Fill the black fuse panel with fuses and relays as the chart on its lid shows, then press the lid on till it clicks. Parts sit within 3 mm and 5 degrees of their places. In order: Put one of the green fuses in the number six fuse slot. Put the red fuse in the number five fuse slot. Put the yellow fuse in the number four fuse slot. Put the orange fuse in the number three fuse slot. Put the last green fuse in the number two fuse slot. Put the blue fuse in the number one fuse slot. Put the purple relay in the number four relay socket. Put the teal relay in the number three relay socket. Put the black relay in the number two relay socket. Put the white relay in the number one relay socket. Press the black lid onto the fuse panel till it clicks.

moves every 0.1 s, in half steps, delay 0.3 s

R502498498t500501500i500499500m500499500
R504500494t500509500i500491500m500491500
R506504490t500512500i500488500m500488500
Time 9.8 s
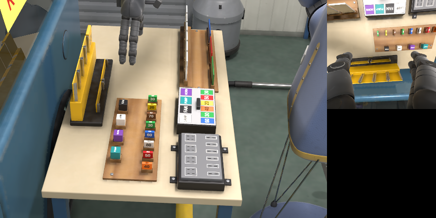C536 R482704615501600500484500401152t500408677i515590678m485590678e550598700

R507508484500498500500t500511500i500489500m500489500
R509514476500496500500t500509499i500490499m500490499
R513520469500496502500t500507499i500489499m500489499
R517524465500496502500t500506500i500489500m500489500
R519526465500496500500t500506500i500488500m500488500
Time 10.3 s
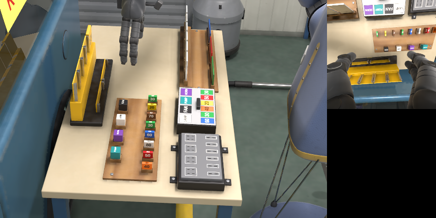C536 R483705613501600500484500401136t500420677i515578679m485578679e550599700

R516526463500496500500t500507500i500488500m500488500
R516528463500496500500t500508500i500488500m500488500
R516528463t500508500i500488500m500488500e483512479
R517528465500496500500t500509500i500488500m500488500
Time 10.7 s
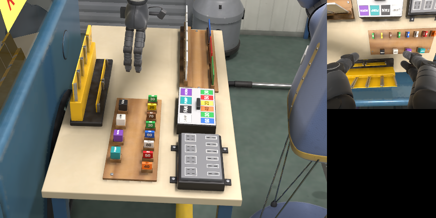C536 R486711607501600500487500401116t500428677i515566678m485566678e547601697

R517528465t500509500i500488500m500488500
R517530465500496500500t500509500i500488500m500488500
R515530465t500509500i500488500m500488500
R515528465500496500500t500510500i500488500m500488500
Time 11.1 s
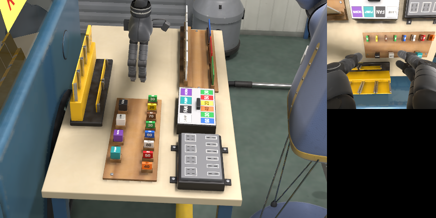C536 R488717600501600500490500400091t500437677i515551678m485551678e543603692

R517530465t500511500i500488500m500488500
R517532467498496502500t500512500i500488500m500488500
R515534469498496502500t500512500i500488500m500488500
R513536471500496500500t500512500i500488500m500488500e481518479
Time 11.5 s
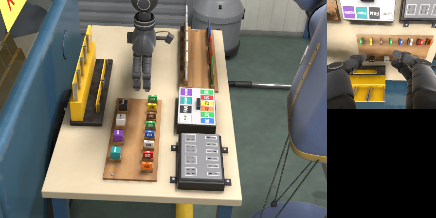C536 R491723593501600501492501400066t500448677i515537678m485537678e539607688

R511538474500496500500t500512500i500495500m500495500e481518477
R509538476t500512500i500495500m500495500
R509540482t500512500
R508540490500498500500t500503499i500496499m500496499
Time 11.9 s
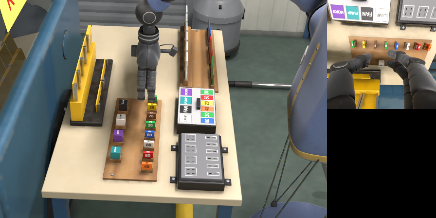C536 R494731587500600500495500400038t500463677i515523678m485523678e535610683

R504536494t500513495i500488496m500488496
R502528496t500503499i500498499m500498499
R502520498t500514496i500492497m500492497
R502510498t500498503i500506502m500506502
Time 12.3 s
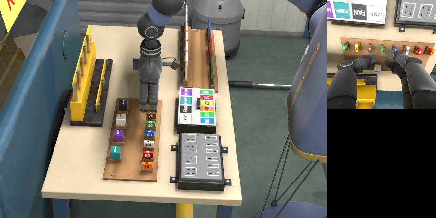C536 R496740583500600500497500400020t500476677i515518678m485518678e531615680

R502502498t500502500i500499500m500499500
Rt500495503i500506502m500506502
hold
hold
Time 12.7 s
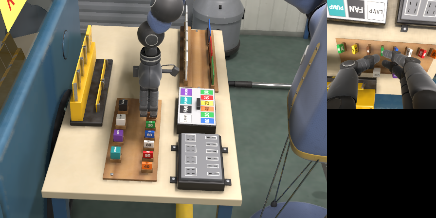C536 R496745583500600500497500400004t500485674i515512676m485512676e529618680

Ri500502501m500502501
hold
R504496496
hold
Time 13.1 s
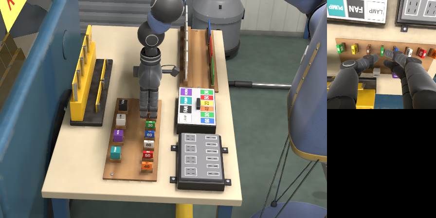C536 R496745583500600500497500400014t500481677i515518678m485518678e529618680

hold
hold
R504510498e498504496
R508524496
R508534496
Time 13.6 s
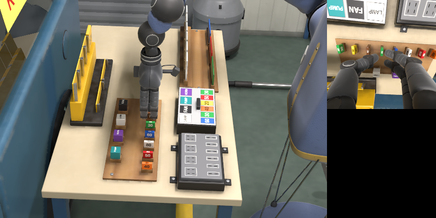C536 R496744583500600500497500400015t500481677i515518678m485518678e529618680

R504536498
R502532498
R502524498
R502512498
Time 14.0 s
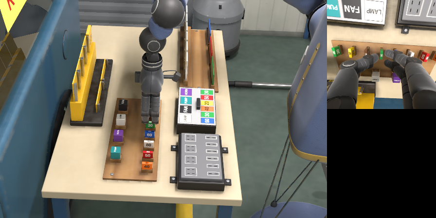C536 R497750582500600500497500400015t500481677i515518678m485518678e528620679

hold
hold
hold
Rt500505500i500495500m500495500
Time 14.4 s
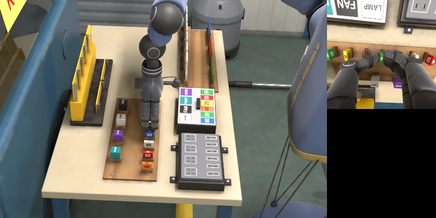C536 R497755582500600500497500400015t500481677i515518678m485518678e526623678

hold
Rt500505500i500495500m500495500
Rt500505500i500494500m500494500
Rt500506498i500495498m500495498
Rt500518491i500486494m500486494
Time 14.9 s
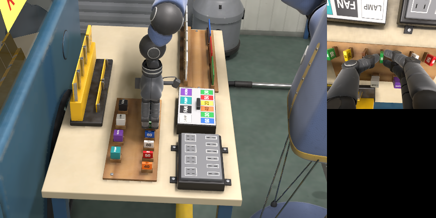C536 R497754582500600500497500400008t500484677i515514678m485514678e526623679

Rt500530483i500477488m500477488
Rt500533480i500474486m500474486
R502490498i500473486m500473486
R502474498
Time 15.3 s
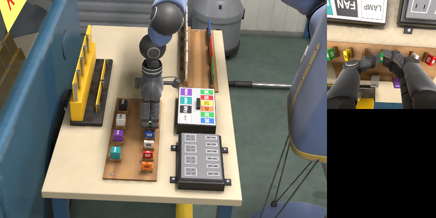C536 R497754582500600500497500400003t500487676i515512678m485512678e526623679

R508454496m500474487e516474501
R520434491e524460501
R543434482e524462499
R573456471e516474491
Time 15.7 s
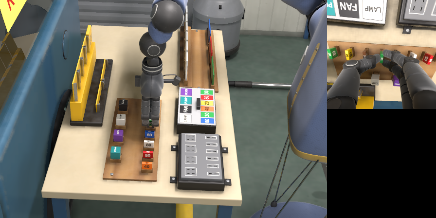C536 R497751582500600500497500400002t500487676i515512678m485512678e527622679

R594480462e507486482
R600492458e503492476
R602498458e501496474
R602500460e499498470
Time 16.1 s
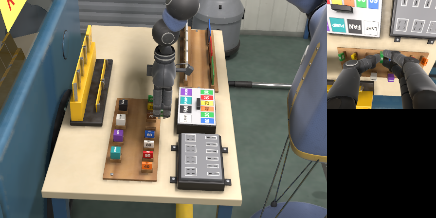C536 R508740578500600500497500400002t500487676i515512678m485512678e532615678

R602500460e497498466
R602502460e496500460
R585510466e494506464
R551518478e491512474
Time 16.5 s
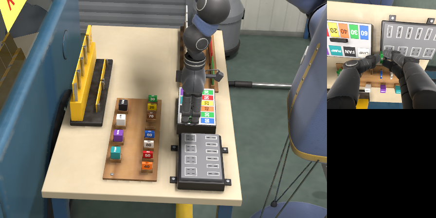C536 R529740570499600500497500400002t500487676i515512678m485512678e533612672

R524520489
hold
hold
R502498498
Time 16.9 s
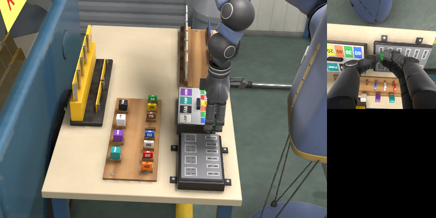C536 R544742564499600500497500400002t500487676i515512678m485512678e532612664

hold
hold
R498502500
R498506502
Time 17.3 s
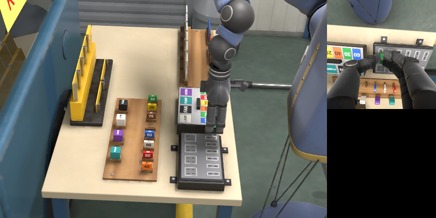C536 R544744564500600500497500400002t500487676i515512678m485512678e531613663

R498508502
R500510500
R502510498
R502510498
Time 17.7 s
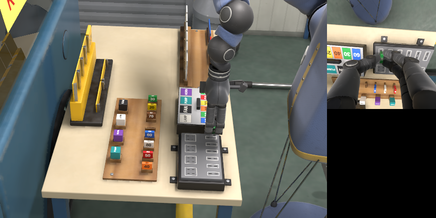C536 R544745565500600500497500400002t500487676i515512678m485512678e531614664

R502510498
R502512500
R502518500
R502524500
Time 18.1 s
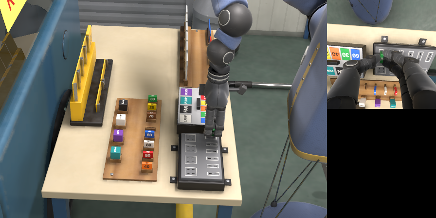C536 R543747565500600500497500400002t500488676i515512678m485512678e530615663

R502526500
R502532498
hold
hold
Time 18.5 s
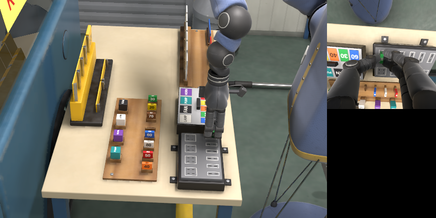C536 R543749565500600500497500400002t500488675i515512677m485512678e529617663

R502510498
R502496500e504494502
R502496500
R502496498
hold
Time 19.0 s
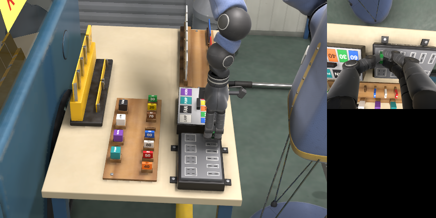C536 R543750565500600500497500400002t500487675i515511677m485511677e528618663

hold
Rt500517492i500486494m500486494
Rt500499500i500499500m500499500
Rt500499500i500501500m500501500
Rt500498500i500503500m500503500
Rt500498499i500503499m500503499
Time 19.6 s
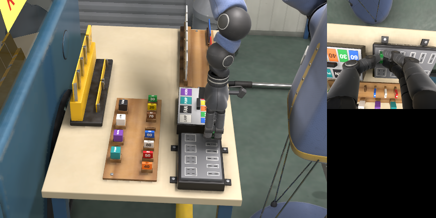C536 R543750565500600500497500400002t500487675i515512677m485512677e529617663

Rt500499499
hold
Ri500502500m500502500
R502494498i500502501m500502501
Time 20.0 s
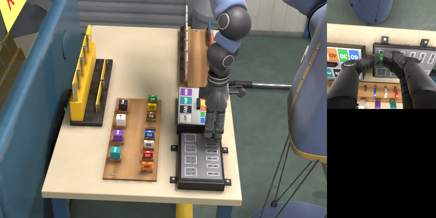C536 R543749565500600500497500400009t500483676i515514678m485514678e529617663

R502486498
R496474496t500500501
R488464493
R465464483t500499501
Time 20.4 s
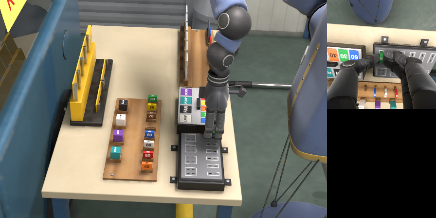C536 R543749565500600500497500400011t500483675i515517677m485517677e529617663

R433474471t500498500m500501500e506492490
R408486462t500498500i500501500e499500478
R402494460e495508470
R402500460e492514464
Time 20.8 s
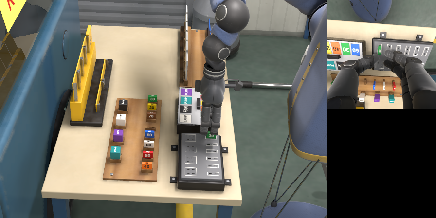C536 R538742563500600500497500400012t500482676i515517678m485517678e531614664

R402500460e492514460
R402500460e492516456
R402506460e490520452
R416524466e484532455
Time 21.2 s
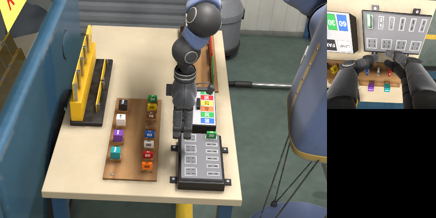C536 R517741555501600500497500400015t500481676i515518678m485518678e530615657

R441550474498502502500e478542465
R467562485
R490552494
R500530500
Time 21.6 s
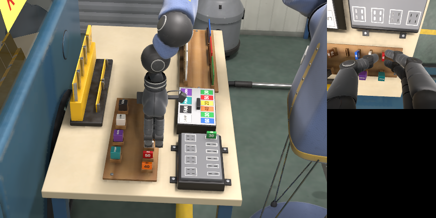C536 R498745547501600500497500400015t500481676i515518678m485518678e528619648

R504512500
R504500498500500502500
R502498498
hold
